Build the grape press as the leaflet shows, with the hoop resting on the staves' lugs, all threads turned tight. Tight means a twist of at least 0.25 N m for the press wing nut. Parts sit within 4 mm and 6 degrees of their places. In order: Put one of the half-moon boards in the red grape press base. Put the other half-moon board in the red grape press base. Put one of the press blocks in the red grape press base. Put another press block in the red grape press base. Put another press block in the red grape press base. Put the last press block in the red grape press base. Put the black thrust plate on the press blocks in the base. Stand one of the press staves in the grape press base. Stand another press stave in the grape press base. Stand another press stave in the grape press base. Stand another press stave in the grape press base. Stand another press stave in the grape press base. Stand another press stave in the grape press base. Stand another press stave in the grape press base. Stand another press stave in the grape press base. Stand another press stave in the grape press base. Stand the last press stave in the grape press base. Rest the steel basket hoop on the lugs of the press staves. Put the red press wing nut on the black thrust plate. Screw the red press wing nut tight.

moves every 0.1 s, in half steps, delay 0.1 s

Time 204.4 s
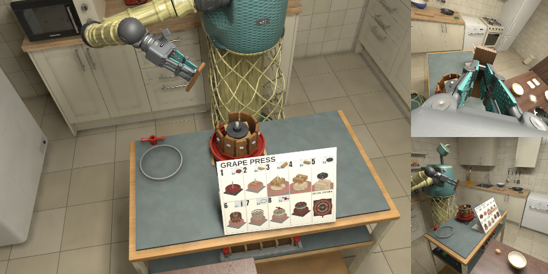C549 R473683481580546461456500410015e363710589

R497584554492514484500e528638603
R507592552490512485500e538632604
R516596547491510487500e543614603
R520598542492510488500e548600600
R521600541492510488500e553590601
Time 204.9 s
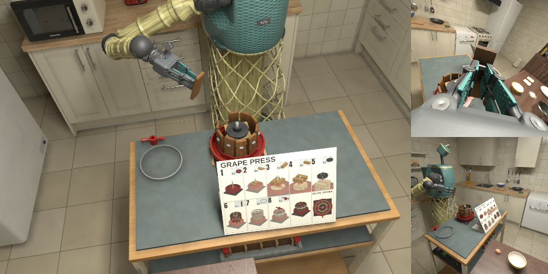C549 R473705495580530447445499416015e371743616

R523602540492510488500e558582601
R526598540492510488500e543546603
R530596540492510488500e514494600
R530598540491510489500e496466593
R526598540491510489500e496464576
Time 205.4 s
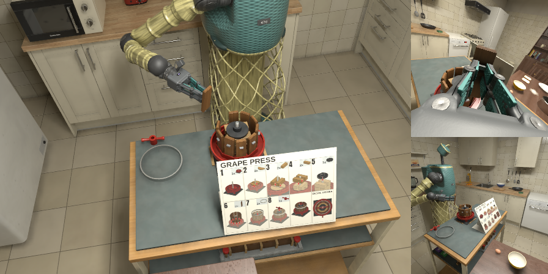C549 R480732506577516438437500422015e383758644

R525600539491510489500e515492569
R525598536492512491500e542526566
R529594531492510491500e569558567
R530572517494506494500e551546536
R525542494e505514485
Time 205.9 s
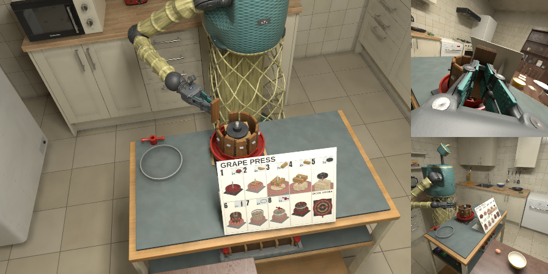C549 R487759516570502429429500430015e392762664

R516520485e471488462
R507508488e472482471
Re484486486
R502498503e488488493
Re492494495
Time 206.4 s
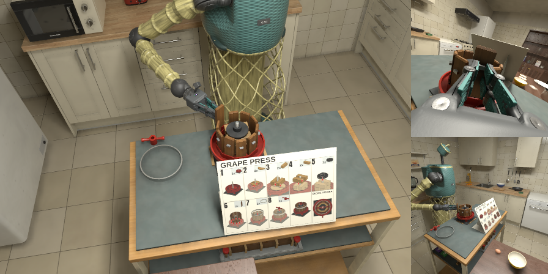C549 R491765514570501428428500430015e391762660

Re496498498
hold
hold
R503500498
R513506487
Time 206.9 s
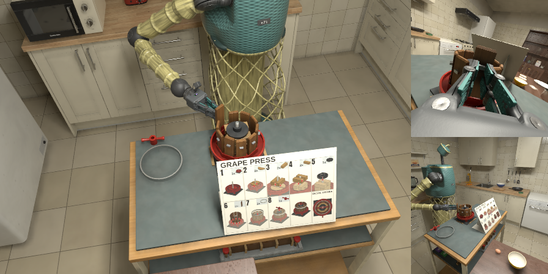C549 R491765514570501428428500430015e390761659

R524514478
R523518480
R514518489502500499500
R504516500
R499516503
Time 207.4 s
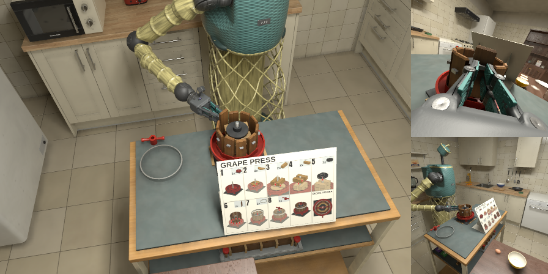C549 R495769510570501428428501430015e389764652

R499518503e515512512
R501520502e513510509
R500522500e514512507
R500522500e514514507
R503514501e509508503
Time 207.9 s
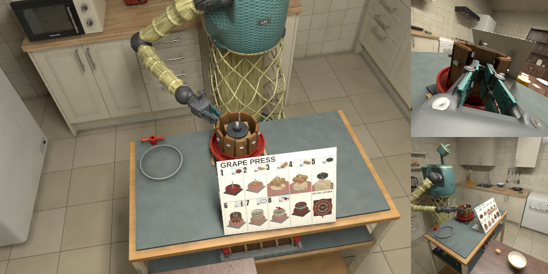C549 R495774511570501428428501430015e393767655

hold
hold
hold
R500498500500500500511
hold
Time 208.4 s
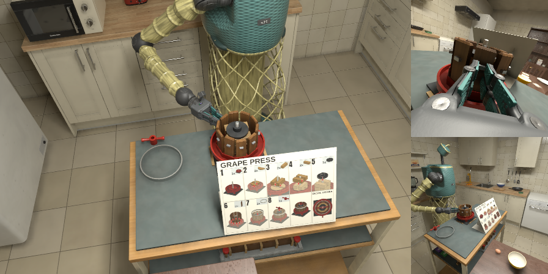C549 R495776511570501428428501430015e394768655

hold
hold
R498500501
R483500511501496502500e488482510
R470502519503492505500e466456510
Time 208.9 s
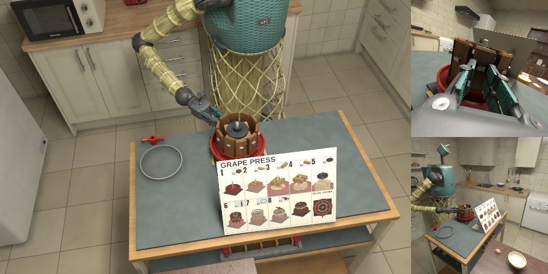C549 R495776511570501428428501430026e394768656

R469504511509484511500e435430473
R476506492511478514500e417414430
R480506477514474517500e414406403
R479508475513472520500e424404397
R480506477513470520500
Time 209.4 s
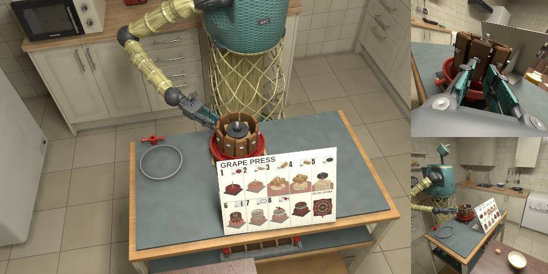C549 R487777511579514441440500420026e377750645

R482506479511470521500
R480508477511472524500
R479508475511472524500
R479506475508470523500
R480506477506470525500
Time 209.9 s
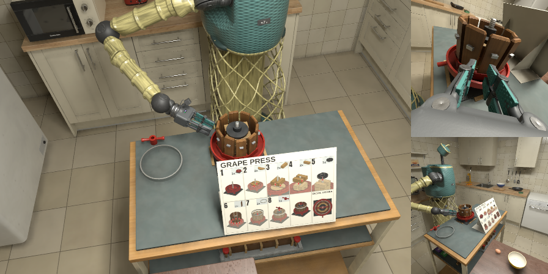C549 R481779505587536467464500407026e364725618

R480506477506472525500
R480506477505472523500
R480508477503472524500
R482508479501472523500
R483506480501474523500
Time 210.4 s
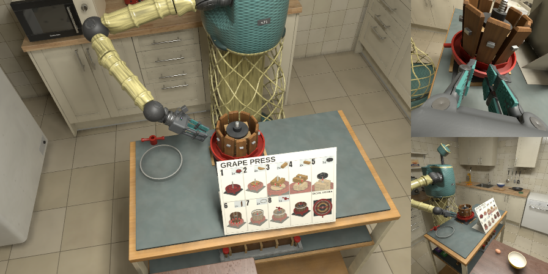C549 R475781498583556492491500400026e361704593

R483504480500476522500e523388402
R484504482499476520500e529402412
R483506480497476521500e539412413
R480506477496474524500
R479506475495472525500
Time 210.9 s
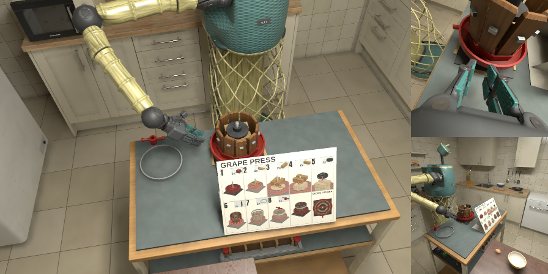C549 R470783493570571510514500401026e368677568

R480506477495470525500
R478506476492470524500
R478506476489470524500
R477506475489472524500
R477506475489472524497
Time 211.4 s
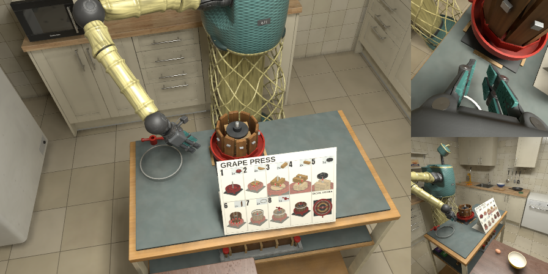C549 R464785486548585521541499409026e379661550

R479506475488472522500
R479506475485470521497
R477506475484470520500
R478504476484472520500
R479504475483472518500e530476476
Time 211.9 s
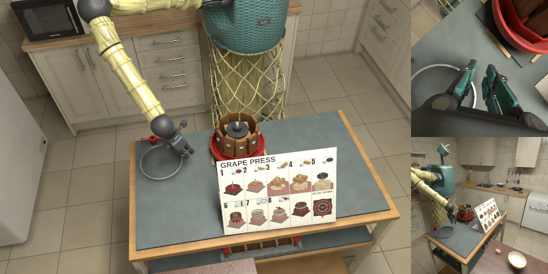C549 R457787479524595520564500423023e390651539

R480504472482470516500
R478508474481472515500
R478508474479472516500
R480516477481474515500
R484524479483476511500
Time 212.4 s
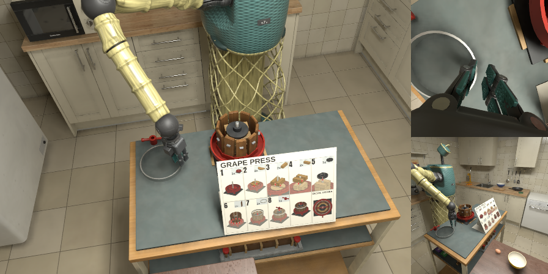C549 R451789472506600507582499443023e397644534

R491530489490486506500
R495528496e511514484
R498520501498500501500e503514491
R501508502
hold
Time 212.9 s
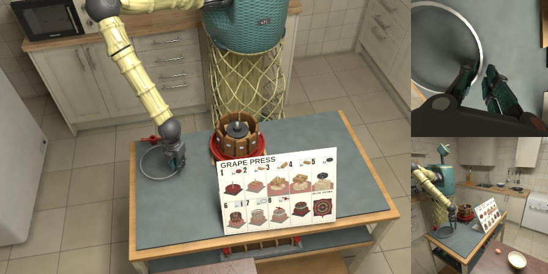C549 R448796469500600500588500453023e401645529

R503500501
hold
hold
hold
hold
